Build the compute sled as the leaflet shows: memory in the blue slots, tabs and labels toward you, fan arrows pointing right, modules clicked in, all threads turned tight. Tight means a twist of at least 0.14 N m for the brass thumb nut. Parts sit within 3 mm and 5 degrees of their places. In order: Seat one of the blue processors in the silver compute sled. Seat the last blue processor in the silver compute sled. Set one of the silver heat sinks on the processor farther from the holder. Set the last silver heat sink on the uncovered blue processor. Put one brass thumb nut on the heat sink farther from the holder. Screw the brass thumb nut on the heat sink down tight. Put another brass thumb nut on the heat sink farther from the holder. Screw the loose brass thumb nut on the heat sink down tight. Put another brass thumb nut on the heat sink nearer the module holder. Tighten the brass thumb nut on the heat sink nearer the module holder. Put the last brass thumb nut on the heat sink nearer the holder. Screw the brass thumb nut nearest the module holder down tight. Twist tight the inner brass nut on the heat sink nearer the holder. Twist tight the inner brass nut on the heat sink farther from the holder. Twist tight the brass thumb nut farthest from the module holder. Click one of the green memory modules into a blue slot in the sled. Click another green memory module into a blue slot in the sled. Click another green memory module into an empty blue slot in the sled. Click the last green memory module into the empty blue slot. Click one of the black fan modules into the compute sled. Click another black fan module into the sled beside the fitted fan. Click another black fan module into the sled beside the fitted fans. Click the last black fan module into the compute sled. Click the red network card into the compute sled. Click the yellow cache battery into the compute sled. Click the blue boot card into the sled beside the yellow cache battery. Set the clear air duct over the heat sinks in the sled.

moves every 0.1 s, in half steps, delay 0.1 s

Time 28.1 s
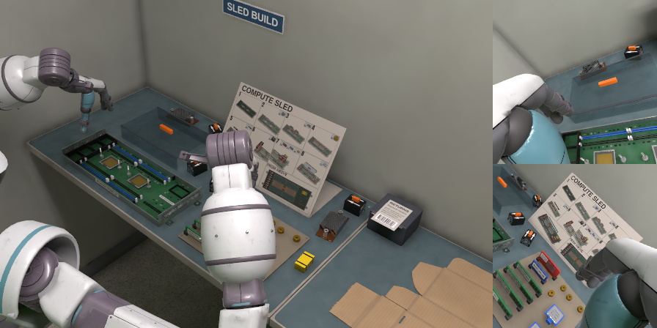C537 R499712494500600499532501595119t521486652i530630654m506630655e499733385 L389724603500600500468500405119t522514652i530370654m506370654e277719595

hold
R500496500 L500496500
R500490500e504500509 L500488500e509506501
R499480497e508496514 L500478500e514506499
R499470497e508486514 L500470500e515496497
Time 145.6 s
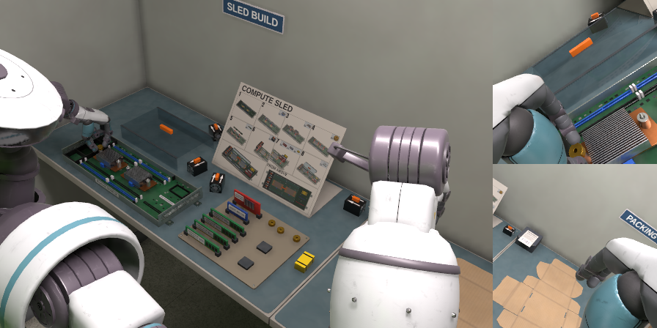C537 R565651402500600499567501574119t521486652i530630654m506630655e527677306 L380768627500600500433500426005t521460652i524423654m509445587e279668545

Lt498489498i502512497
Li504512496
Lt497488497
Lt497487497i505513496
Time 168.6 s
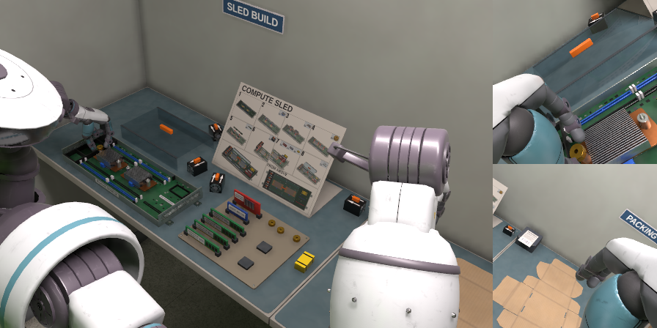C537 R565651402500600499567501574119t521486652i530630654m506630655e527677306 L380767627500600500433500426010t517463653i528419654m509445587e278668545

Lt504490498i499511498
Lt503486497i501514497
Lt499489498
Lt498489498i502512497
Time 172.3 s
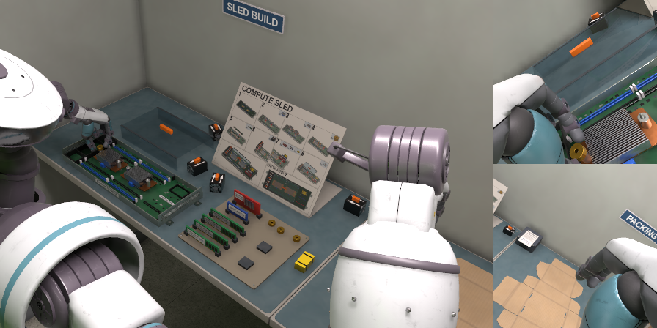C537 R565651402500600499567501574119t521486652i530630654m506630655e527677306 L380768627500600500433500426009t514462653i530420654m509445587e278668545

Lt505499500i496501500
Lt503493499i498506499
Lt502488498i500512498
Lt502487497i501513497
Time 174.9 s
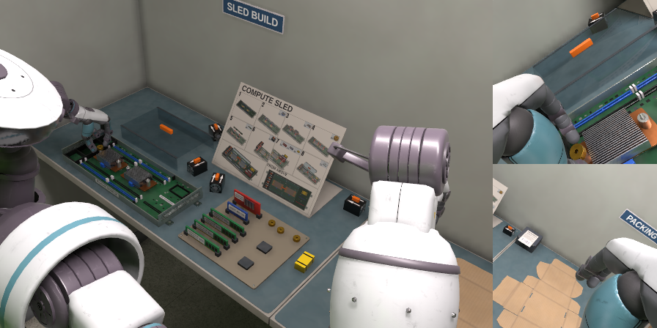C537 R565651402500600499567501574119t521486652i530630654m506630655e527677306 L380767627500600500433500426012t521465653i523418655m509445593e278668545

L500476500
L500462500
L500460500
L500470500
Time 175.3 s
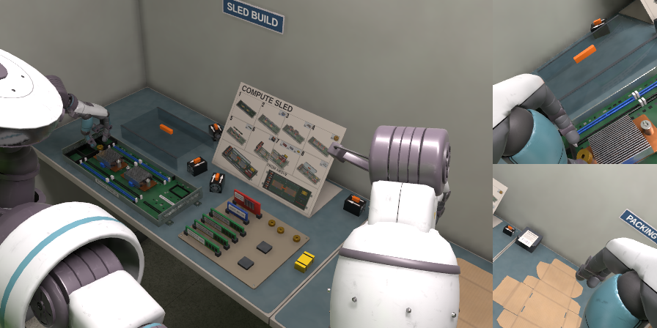C537 R565651402500600499567501574119t521486652i530630654m506630655e527677306 L380761627500600500433500426012t522465654i523419655m509445593e277668544

L500482500
L500492500
hold
hold
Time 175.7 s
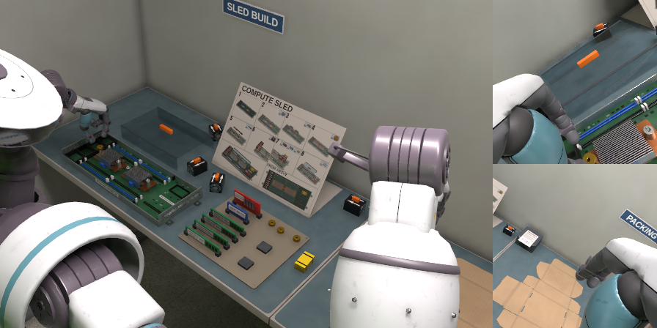C537 R565651402500600499567501574119t521486652i530630654m506630655e527677306 L380758627500600500433500426012t522465654i523419655m509445593e276668543

L513500494
L531500483t500504500i499497500
L552502470t500505500i499496500
L567502460
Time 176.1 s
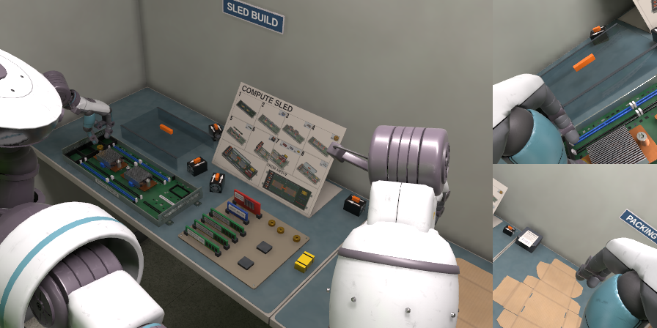C537 R565651402500600499567501574119t521486652i530630654m506630655e527677306 L385758625500600500433500426015t521466654i523417655m509445593e277668544

L583500453e534486533
L589498450
L598498443
L596504442
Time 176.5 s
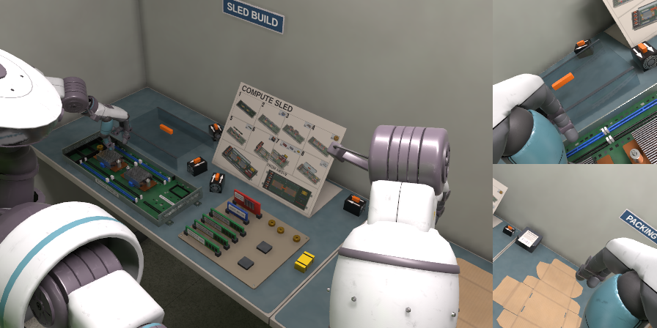C537 R565651402500600499567501574119t521486652i530630654m506630655e527676306 L405758613500600500433500426019t521470654i523415655m509445593e287665552

L591502446
L591502446
L591500446e573492542
L591502446e575490541
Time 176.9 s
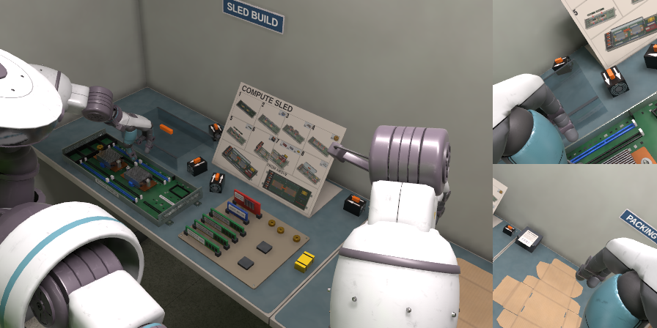C537 R565651402500600499567501574119t521486652i530630654m506630655e527676306 L422758603499600500433499426019t521470654i523415655m509445593e297664559

L593498447e579494539
L591502446e583498536
L591500446e587498534
L591502446e589500530
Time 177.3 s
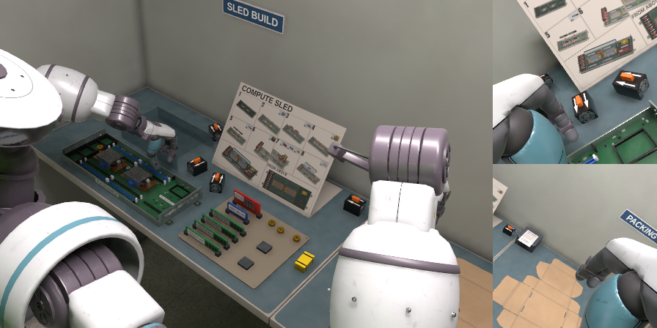C537 R565651402500600499567501574119t521486652i530630654m506630655e527676306 L443758591500600500433500426019t521470654i523415655m509445593e314663568

L591502446e592502528
L593498447e597500524
L591502446e597504519
L593498447e598504515
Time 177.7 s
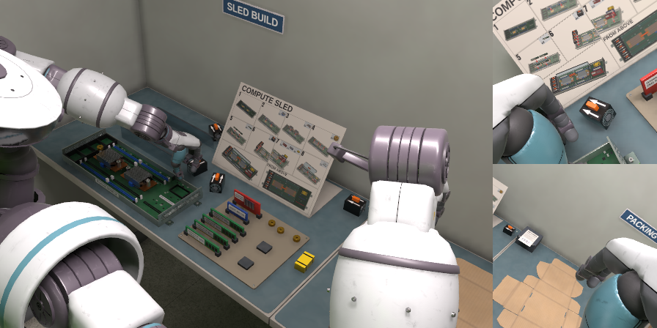C537 R565651402500600499567501574119t521486652i530630654m506630655e527677306 L463759580500600500433499426019t521470654i523415655m509445593e335663574

L589504445e600506511
L591502446e600506507
L591498446e601504501
L591500446e601506496
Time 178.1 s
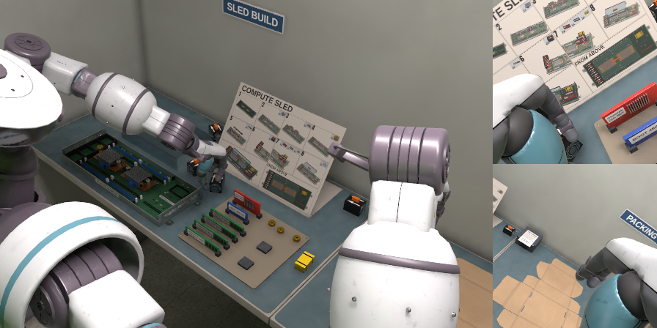C537 R565651402500600499567501574119t521486652i530630654m506630655e527676306 L483759568500600500433499426019t521470654i523415655m509445593e357664577

L591500446e602508492
L590500448e600508486
L591502446e601508482
L591506446e599512476
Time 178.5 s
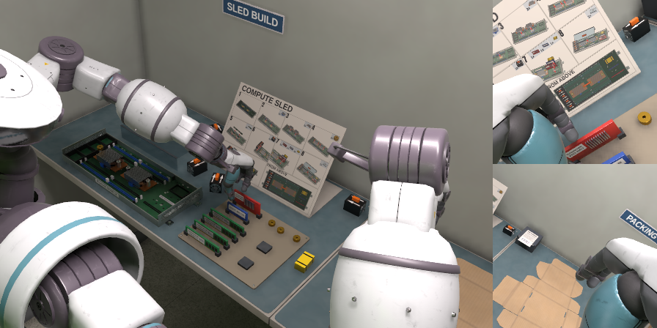C537 R565651402500600499567501574119t521486652i530630654m506630655e527676306 L502759556499600499433499426019t521470654i523415655m509445593e379665575

L589514445e598518474
L587518449e594520469
L574534455e583530469
L561540466e565532471
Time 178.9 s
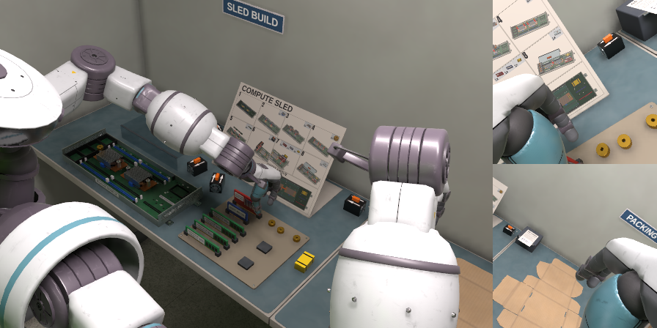C537 R565651402500600499567501574119t521486652i530630654m506630655e527676306 L524763544499600499433499426019t521470654i523415655m509445593e405670567

L535544479e540532479
L516534493e518522489
L501520498
L497508501501500498500
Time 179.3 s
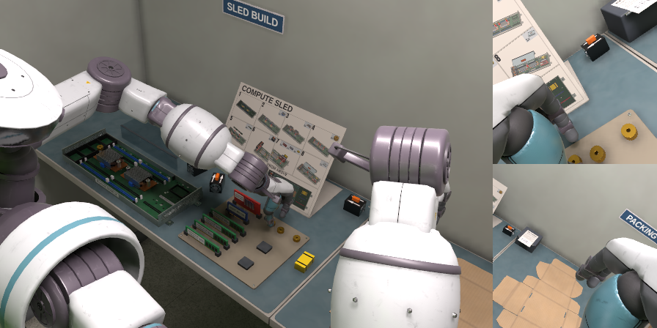C537 R565651402500600499567501574119t521486652i530630654m506630655e527676306 L529771541499600499433499426019t521470654i523415655m509445593e411675564

hold
L500500500
hold
hold
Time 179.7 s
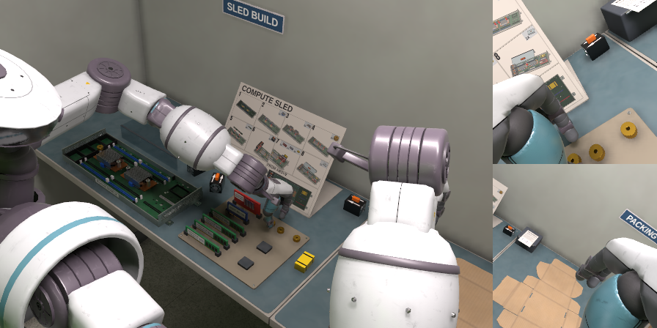C537 R565651402500600499567501574119t521486652i530630654m506630655e527677306 L529771541500600500433500426019t521470654i523415655m509445593e411675564

L508508493
L517516487
L519522483
L514522487
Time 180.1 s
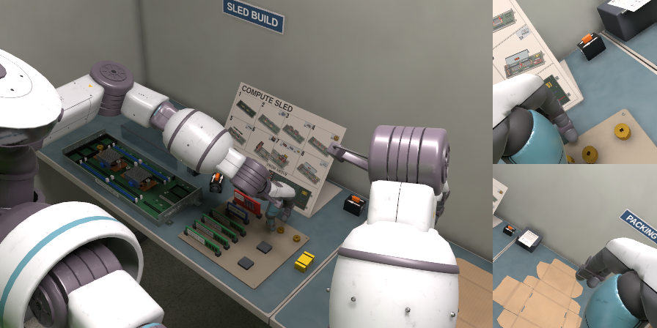C537 R565651402500600499567501574119t521486652i530630654m506630655e527677306 L531773539500600500433500426019t521470654i523415655m509445593e413677563

L507520495
L501514498
L498510499
L500508500
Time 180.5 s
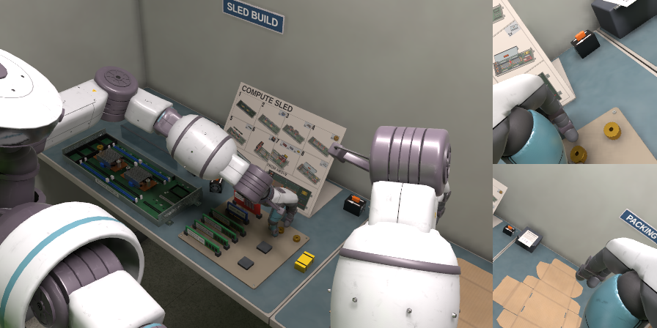C537 R565651402500600499567501574119t521486652i530630654m506630655e527677306 L532777538500600500433500426019t521470654i523415655m509445593e415680561

Le504496498
hold
L500504500499500502500
Li500499500
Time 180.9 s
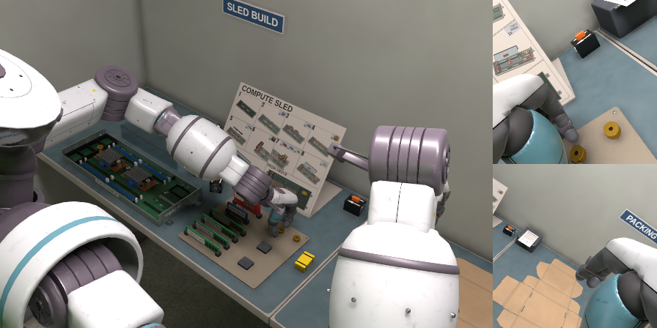C537 R565651402500600499567501574119t521486652i530630654m506630655e527676306 L532777538500600500433500426019t521470654i522415655m509445593e416680561

hold
Lt500496500i500503500
L500502500t500494500i501506500
L500500500t500494500
Lt500495500i501507500
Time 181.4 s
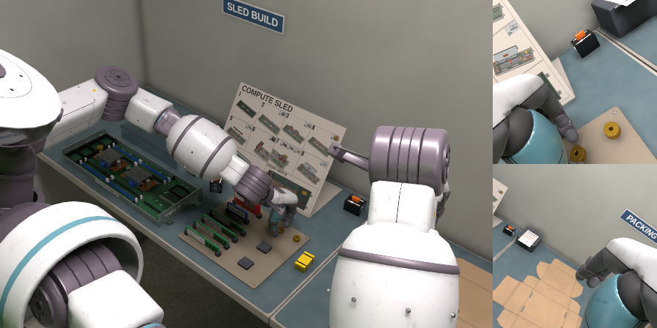C537 R565651402500600499567501574119t521486652i530630654m506630655e527677306 L532777538500600500433500426015t521466654i523416655m509445593e416680561

Lt500495500i501506500
Lt500495500i501506500
Lt500499499i500503499
Lt500496498i500505498m500500499
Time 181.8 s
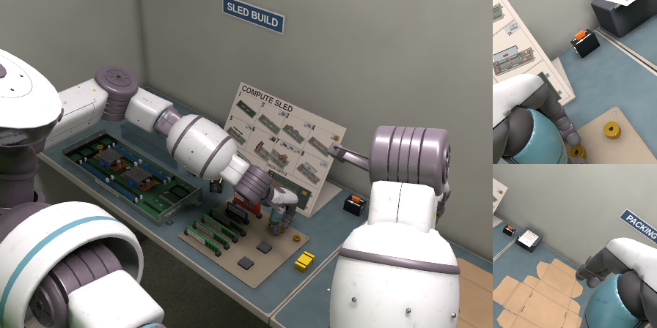C537 R565651402500600499567501574119t521486652i530630654m506630655e527676306 L532777538500600500433500426007t521462654i524422656m509445593e416680561

L500500500t501492497i501508497m500501496
Lt501490497i501510497
Lm500500496
Lm500500496
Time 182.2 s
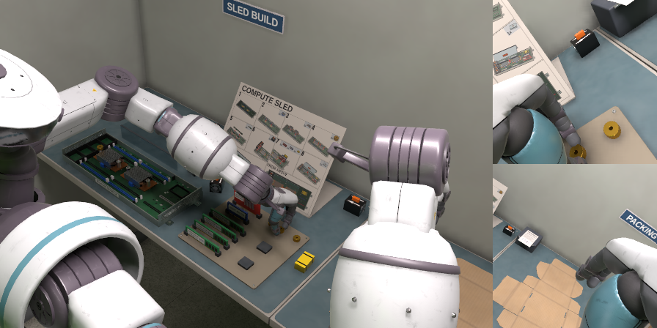C537 R565651402500600499567501574119t521486652i530630654m506630655e527677306 L532777538499600500433499426005t521461653i524424655m509446590e416680561

Lt502491498m500500496
Lm500500496
hold
Lm500500496
